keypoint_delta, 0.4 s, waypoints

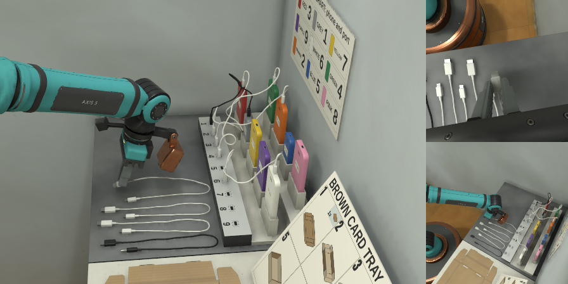R -190 920 1192, -29 96 -7, -21 1 98, 15. Base. Camera 976, 2 56 83, 100 -3 0

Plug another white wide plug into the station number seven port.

R524476498607506533614506505 B500500500
